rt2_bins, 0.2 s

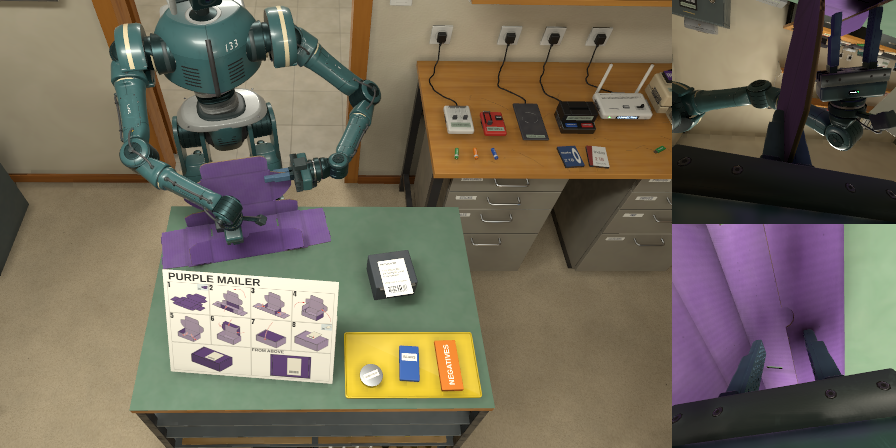R 487 -26 930, -32 1 -95, 95 0 -32, 46. L 407 98 1060, -2 -100 -1, 100 -2 1, 2. Base. Camera 1459 14 2269, -57 16 -81, 24 97 2

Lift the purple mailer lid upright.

0 141 128 139 128 122 129 141 128 128 126 128 128 128 255 128 128 128
